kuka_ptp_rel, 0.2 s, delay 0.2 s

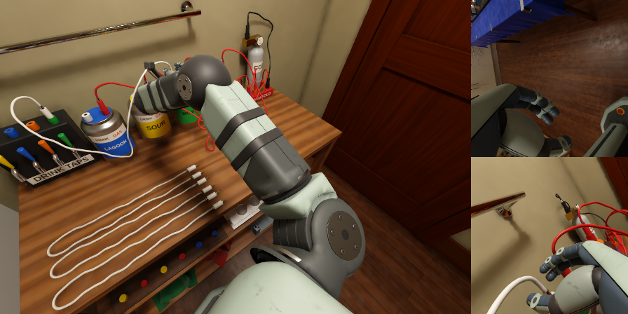R joints 120 11 12 68 59 30 108, 705 -440 256, 96 -26 -10, -26 -97 0, 27, tips 12 19 104, 20 59 105, 5 59 105, -8 34 55. L joints 156 -3 -75 121 11 -70 42, 128 451 243, -6 -59 -81, 76 -55 35, 27, tips 13 -20 104, 20 -59 105, 5 -59 106, -8 -34 55. Torso joints 594. Base. Head -51 50. Camera 103 -59 583, 41 -50 -77, -77 -64 0

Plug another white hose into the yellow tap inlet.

R: PTP_REL {A1 1.95, A2 -0.29, A3 -0.71, A4 4.59, A5 1.57, A6 0.77, A7 3.24}
R: GRIP(25.7)
L: PTP_REL {A1 0.00, A2 -0.01, A3 -0.10, A4 -0.04, A5 0.01, A6 -0.04, A7 -0.12}
L: GRIP(27.0)
